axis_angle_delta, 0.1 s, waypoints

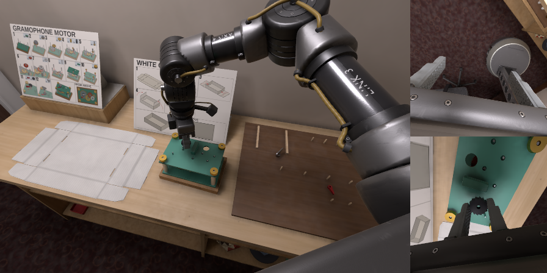R 548 -83 154, -1 0 -100, -100 6 1, 29. L 295 460 310, 0 0 -100, 0 -100 0, 110. Base. Head -17 48. Camera 125 -21 649, 64 -19 -75, -29 -96 0

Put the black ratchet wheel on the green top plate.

right position: 0.8 1.0 -0.6; rotation: -0.25 -0.47 0.85 1.4; gripper: 0.0
left position: -0.1 -0.1 0.1
base: 0.0 0.0 0.0
head: -0.8 0.2
